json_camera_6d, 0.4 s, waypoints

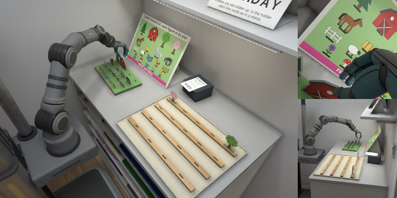R -160 -260 1256, 8 68 73, 88 -39 27, 15, tips 13 26 104, 18 53 105, 3 53 105. Base. Camera 769, -1 -73 -68
{"arm": {"position": [-0.160, -0.260, 1.256], "rotation": [-0.469, -0.618, 0.630, 0.879, -0.392, 0.269], "gripper": 0.015, "thumb": [0.013, 0.026, 0.104], "index": [0.018, 0.053, 0.105], "middle": [0.003, 0.053, 0.105]}, "base": [0.000, 0.000, 0.000]}

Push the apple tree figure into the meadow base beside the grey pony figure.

{"arm": {"position": [-0.074, -0.189, 1.138], "rotation": [-0.502, -0.600, 0.622, 0.861, -0.415, 0.295], "gripper": 0.015, "thumb": [0.012, 0.026, 0.105], "index": [0.017, 0.054, 0.105], "middle": [0.003, 0.053, 0.105]}, "base": [0.000, 0.000, 0.000]}
